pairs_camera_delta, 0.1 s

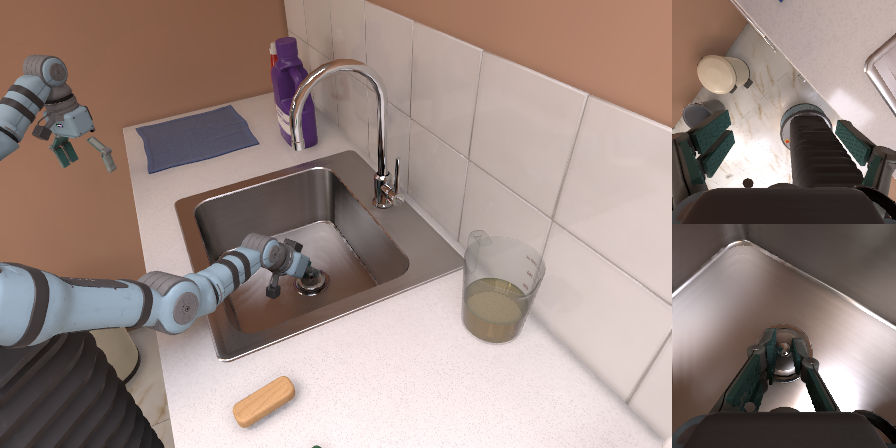R -65 113 1108, 37 26 89, 86 27 -43, 19. L -583 -136 1084, 7 78 62, 93 17 -32, 120. Camera 1560, -7 -78 -62

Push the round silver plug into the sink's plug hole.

R: position x=+0 y=+2 z=+2 grip=-19 | L: position x=+0 y=+0 z=+0
